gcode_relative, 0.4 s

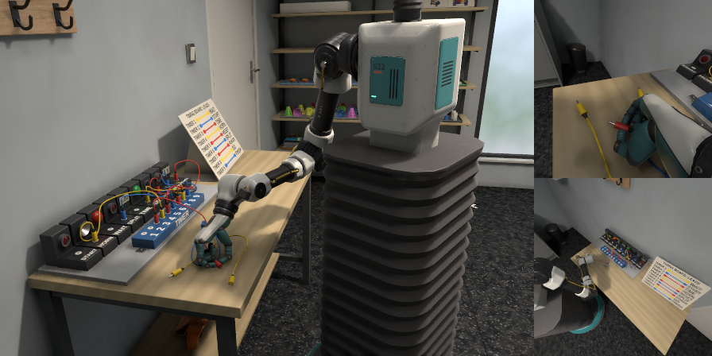R 393 -276 716, 11 41 -91, 97 -26 0, 3, tips 18 34 106, 18 59 108, 7 44 74, -10 40 66, -21 39 59. Base. Camera 976 501 1307, -66 -67 -34, -70 71 -3

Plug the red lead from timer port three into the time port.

G91 G1 X0.0 Y0.0 Z0.0 A0.0 B0.0 C0.0 S0.0
M100 (thumb) 0.0 7.4 -2.2
M100 (index) 1.2 -5.9 -2.2
M100 (middle) 0.0 0.1 -4.4
M100 (ring) 0.1 0.0 -5.1
M100 (little) -0.2 0.0 -3.5
